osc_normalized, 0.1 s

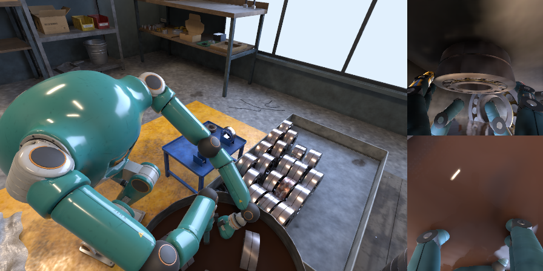R 486 11 264, 1 0 -100, -41 91 -1, 32, tips 0 -25 146, 12 24 147, -12 24 147. L 490 14 226, -64 -30 -71, 44 -90 -1, 126, tips 0 78 143, 12 -78 144, -12 -79 144. Base. Camera 585 -442 1114, -22 77 -60, 95 31 5

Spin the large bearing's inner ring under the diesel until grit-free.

[-0.001, -0.003, -0.006, 0.000, 0.000, 0.000, 0.63, 0.000, 0.009, 0.000, 0.000, -0.008, 0.000, 0.000, -0.008, 0.000, 0.003, 0.001, -0.011, 0.000, 0.000, 0.000, -1.00, 0.000, 0.000, 0.000, 0.000, 0.000, 0.000, 0.000, 0.000, 0.000, 0.000, 0.000, 0.000]
